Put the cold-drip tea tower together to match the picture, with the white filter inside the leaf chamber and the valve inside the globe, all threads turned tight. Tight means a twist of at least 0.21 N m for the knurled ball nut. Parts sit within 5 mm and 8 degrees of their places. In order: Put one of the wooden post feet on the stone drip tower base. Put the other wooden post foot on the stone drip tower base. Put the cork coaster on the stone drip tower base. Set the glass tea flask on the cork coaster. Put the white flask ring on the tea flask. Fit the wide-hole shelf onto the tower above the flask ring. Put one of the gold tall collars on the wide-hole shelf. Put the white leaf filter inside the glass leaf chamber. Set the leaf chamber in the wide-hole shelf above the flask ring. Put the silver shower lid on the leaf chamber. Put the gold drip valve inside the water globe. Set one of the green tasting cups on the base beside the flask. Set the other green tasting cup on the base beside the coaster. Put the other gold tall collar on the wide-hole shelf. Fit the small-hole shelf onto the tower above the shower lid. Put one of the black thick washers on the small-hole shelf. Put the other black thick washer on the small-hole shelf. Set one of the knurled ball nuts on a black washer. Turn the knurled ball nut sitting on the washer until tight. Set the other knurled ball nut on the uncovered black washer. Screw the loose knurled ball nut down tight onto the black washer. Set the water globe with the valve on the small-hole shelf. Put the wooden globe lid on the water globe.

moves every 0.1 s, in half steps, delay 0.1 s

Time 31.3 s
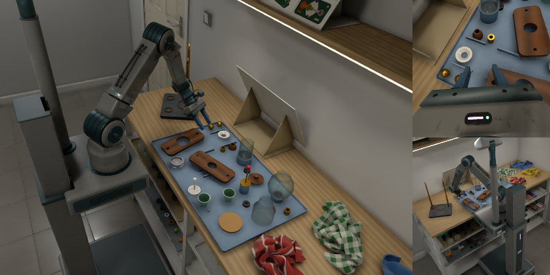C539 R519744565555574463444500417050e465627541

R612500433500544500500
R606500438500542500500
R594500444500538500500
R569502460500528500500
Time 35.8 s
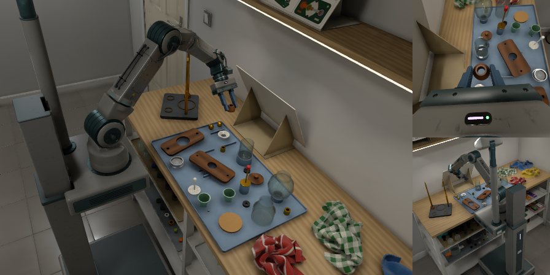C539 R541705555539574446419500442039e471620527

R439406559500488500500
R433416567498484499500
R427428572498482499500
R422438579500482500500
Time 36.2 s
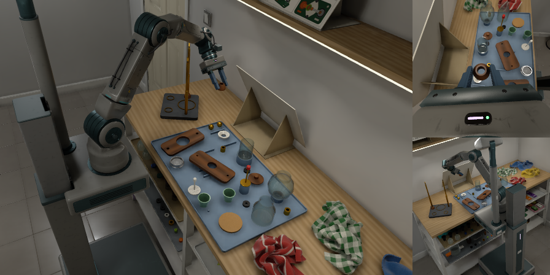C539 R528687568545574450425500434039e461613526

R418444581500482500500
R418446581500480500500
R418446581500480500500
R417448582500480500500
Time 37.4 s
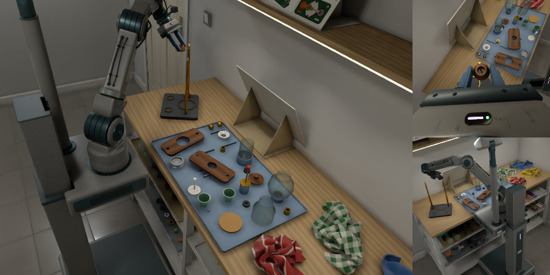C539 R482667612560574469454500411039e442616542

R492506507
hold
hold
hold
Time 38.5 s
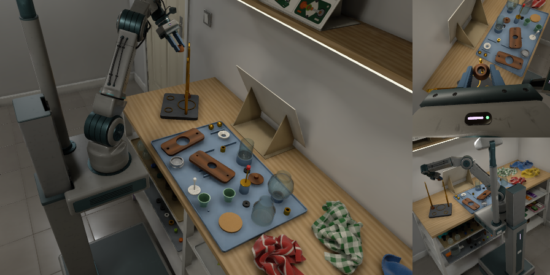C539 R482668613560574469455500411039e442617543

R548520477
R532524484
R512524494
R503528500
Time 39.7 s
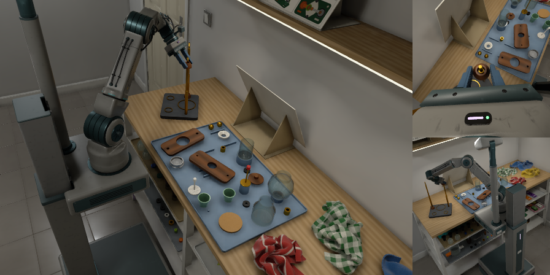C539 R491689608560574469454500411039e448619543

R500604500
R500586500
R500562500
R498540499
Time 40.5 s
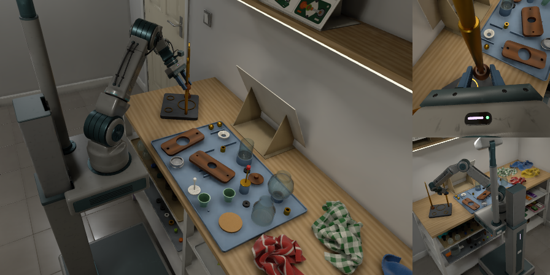C539 R491716608560574469454500411039e451628550

hold
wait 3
R498506499
R496514499
R497518500
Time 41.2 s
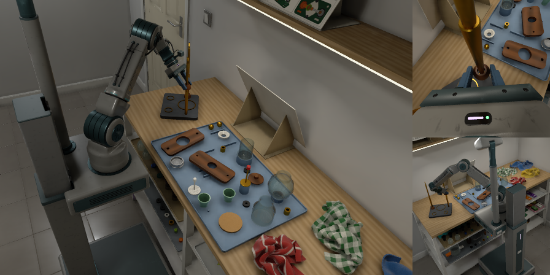C539 R491716608560574469454500411039e451628550

R500516500
R501510498
hold
hold
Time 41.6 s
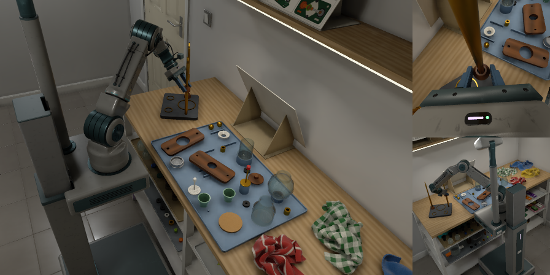C539 R491719608560574469454500411039e451629552

R498518499
R498542499
R500574500
R499594502
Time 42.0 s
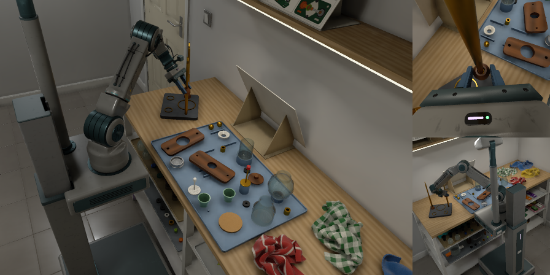C539 R491723608560574470455500411039e451631553

R500606500
R500606500
R500588500e512554527
R500566500
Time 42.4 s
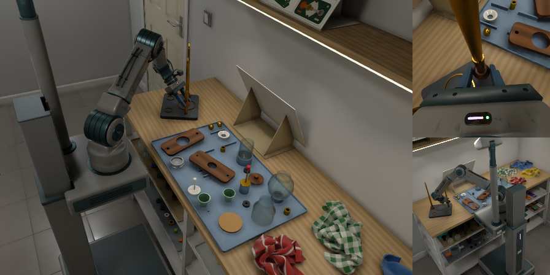C539 R490744608560574469454500411039e453642560

R500542500
R500526500
R500512500
hold
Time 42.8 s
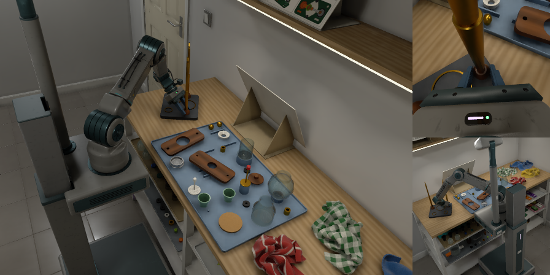C539 R490754608560574469454500411039e454649563

hold
hold
hold
R500498500500500500511
hold
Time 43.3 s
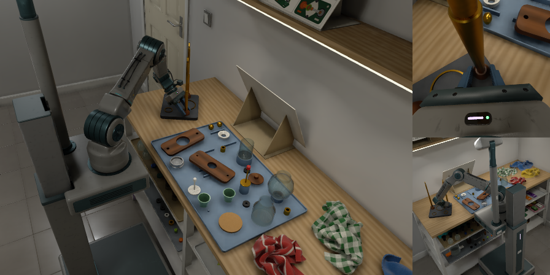C539 R490755608560574469454500411044e454649564

hold
hold
R494494501
R485482506
R468462516
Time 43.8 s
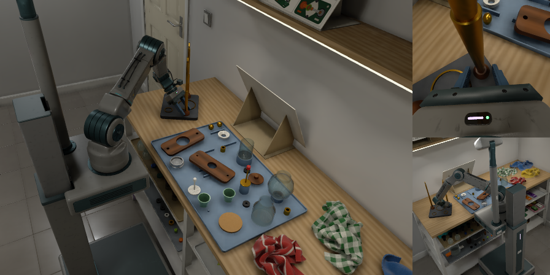C539 R490754609560574469454500411050e454649563

R449440524
R450442519
R471468511
hold
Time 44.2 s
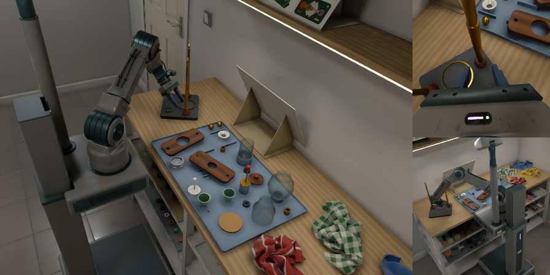C539 R481743612560574470455500411050e449644563

hold
R500500500
R476484499500500500540
R436458501500500500540
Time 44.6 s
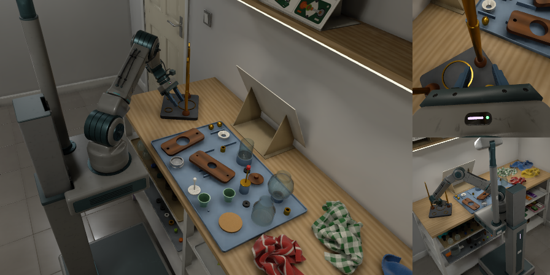C539 R480743613560574469454500411050e448643563

R406434488502510501540
R401428459502524504522
R423432426504540505500
R452438398504556505500
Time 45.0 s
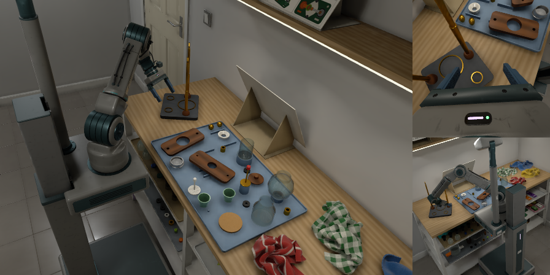C539 R462731607555576464445500416102e442635559

R476446380505568506500
R494458370507574508500
R511470367510578507500
R524480367511580506500
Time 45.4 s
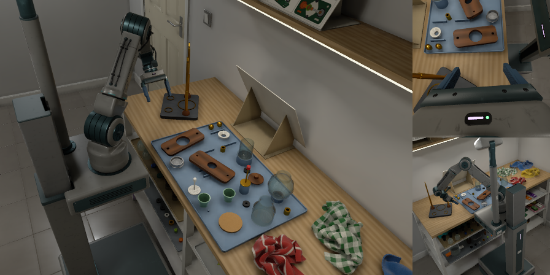C539 R458721583530580448413501450102e444621546

R537492370509580505500
R549504374509580502500
R557514380510580500500
R562520384511578499500
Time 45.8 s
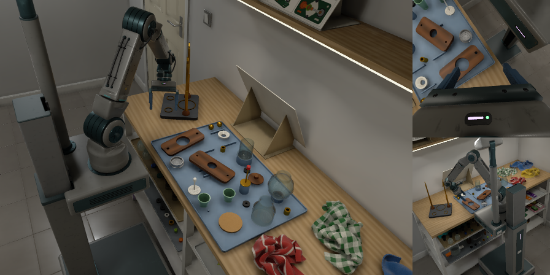C539 R467720557498584446400500504102e450610529

R565524386510576497500
R568526388510574497500
R567526390509574495500
R567524390509574492500
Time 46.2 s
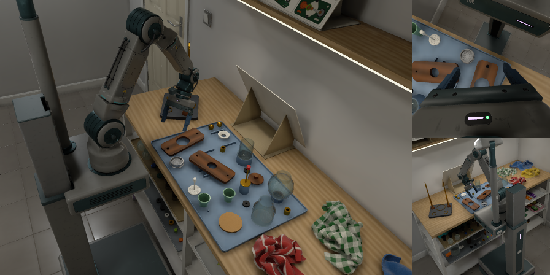C539 R481725534473588461417500556102e457606515

R567524390506574492500
R569524391505574491500
R569524391505574491500
R567524390503574490500
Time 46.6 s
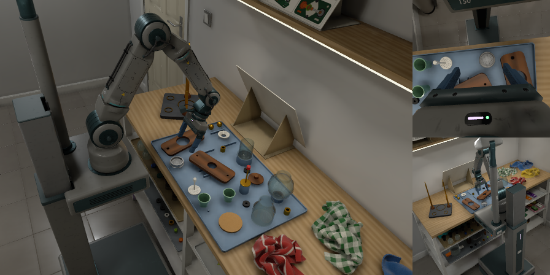C539 R495730511463591483457500590102e465606504

R570524390501574488500
R570526390500574487500
R570526390499574489500
R570524390499574489500
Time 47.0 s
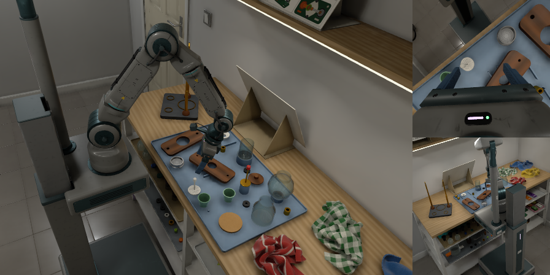C539 R509735489467594503510500599102e474609493

R573524389496574489500
R571524388493574490500
R570526390493572490500
R570524390492574491500
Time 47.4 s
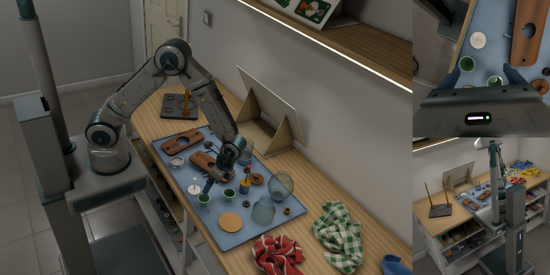C539 R524740466479597515560500580102e483616482

R566522394492570494500
R559520407492562494500
R546516427494548495500
R531510453495532496500
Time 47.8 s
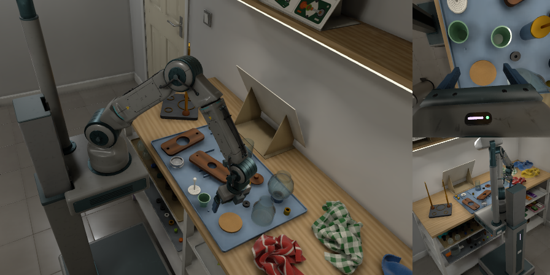C539 R537745445491598517590500544102e491624473

R517506475497518498500
hold
R501500498
hold
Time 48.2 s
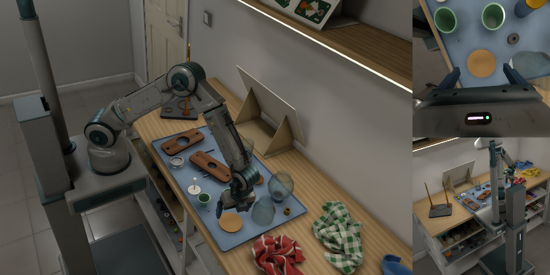C539 R540746440494598517594500533102e494628470

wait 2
R500516500
R500534500
R500552500
R500560500
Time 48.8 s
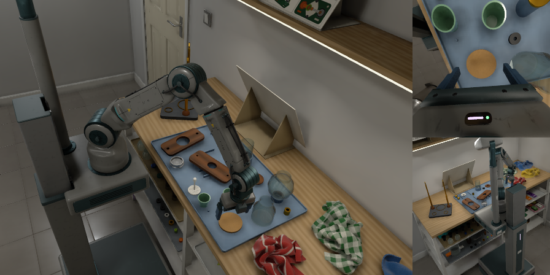C539 R541749440494598517594500533102e495629470

R500550500
R500534500
R497516500
hold
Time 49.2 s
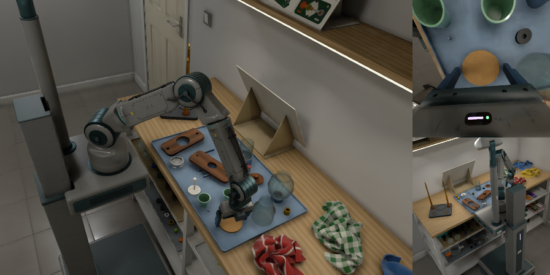C539 R541759440494598517594500534102e499635468

R500500500
hold
R500500500500500500494
hold
R500498500500500500494
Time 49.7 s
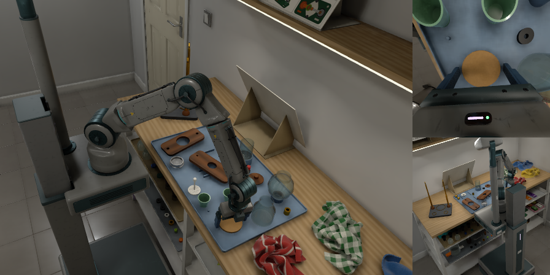C539 R540760440494598517594500534096e499636467

hold
R500500500500500500494
hold
R500498500
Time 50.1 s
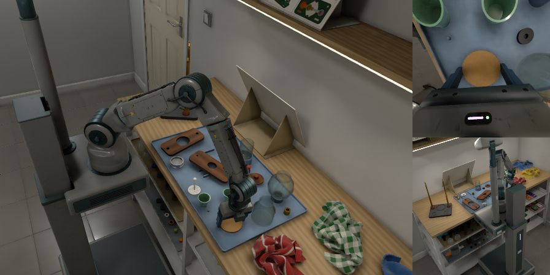C539 R540760440494598517594500534088e499636467

R500484500
R499466502500500500494
R497438508500496500500
R490422520500488500500
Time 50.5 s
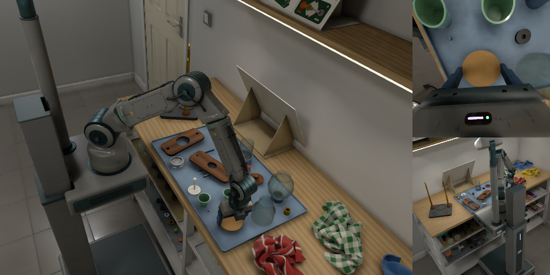C539 R540756440494598517594500533088e498633468

R479426547500472500500
R464444576500454500500
R454458599499442502500
R449466609499436502500
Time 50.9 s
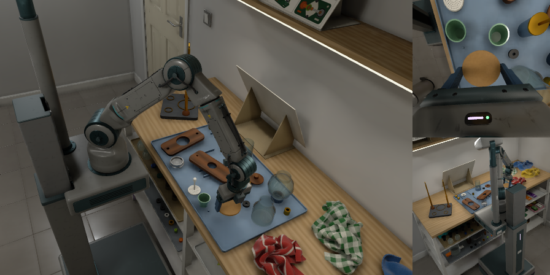C539 R536742449492599515586499551087e489622475

R447478615502432501500
R448486617502430501500
R447496618502430501500
R447502618500430500500
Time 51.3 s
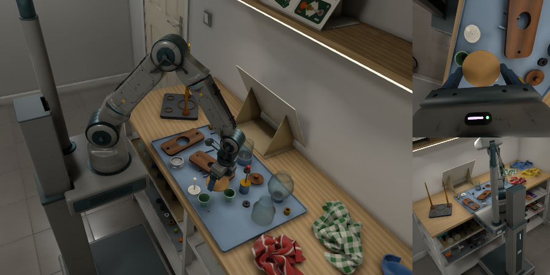C539 R525737472486599509553500585087e479613485

R445508617500430500500
R447508615500430500500
R448510617500430500500
R448510617500430500500
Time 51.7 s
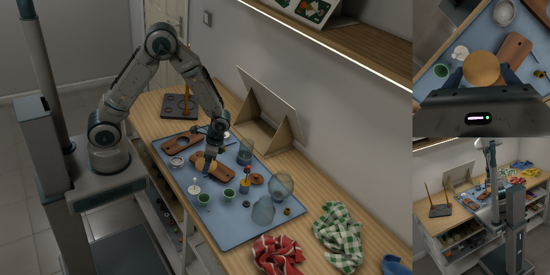C539 R514738496483599501505500600087e472609495

R448510617500432503500
R448508617502432501500
R447510615500430500500
R447510615500430500500
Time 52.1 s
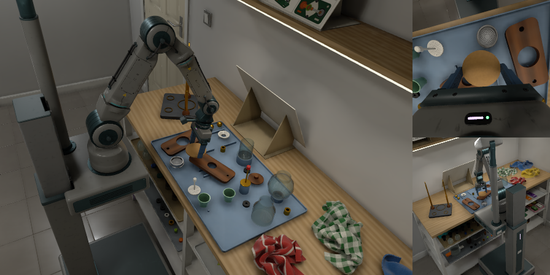C539 R503740521484598492456500590087e468609506

R448510617500432500500
R450510618502432501500
R448510617502430501500
R448510617500430500500
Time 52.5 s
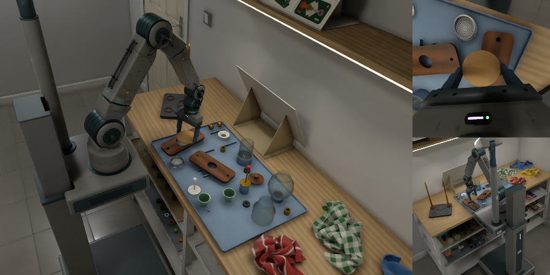C539 R492742545490598486418500558087e464611518

R450510618500430500500
R449510619500430500500
R447508618503430500500
R448508617503432500500
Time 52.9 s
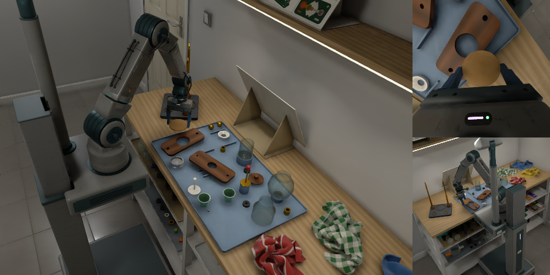C539 R481744569498598482401500510087e460616531

R450510618500432500500
R450512618500430500500
R449510619500430500500
R448508617502430501500
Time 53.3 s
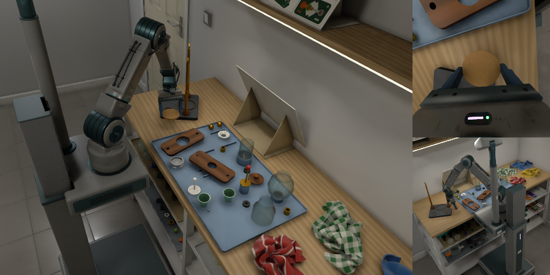C539 R470747593507598483408500461087e457624544

R451510619502430501500
R460510618503430500500
R490510608501436498500
R525508592501446498500
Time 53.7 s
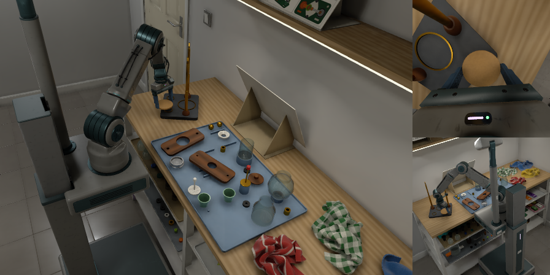C539 R459748618513598489438499421087e453635556

R566506566502462501500
R587502541502476501500
R579500518502488501500
R555500507501494498500
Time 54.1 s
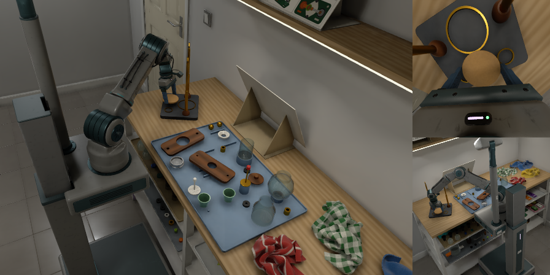C539 R469750633516598493464499407087e458647561

R534500501
R523500500500500500500
R514500498
hold
